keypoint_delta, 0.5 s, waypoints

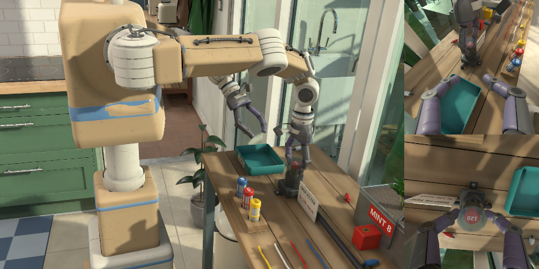R 294 574 986, 0 100 0, -28 0 96, 43, tips 0 -29 146, 0 31 146. L 188 516 1100, 51 66 -55, -74 0 -68, 43, tips 0 30 146, 0 -30 147. Base. Camera 671, 1 44 90, 100 -2 0

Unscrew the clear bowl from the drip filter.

R500497501531501556470501447t500527490i500460483 L501500500496499497503499504t500500500i500500500
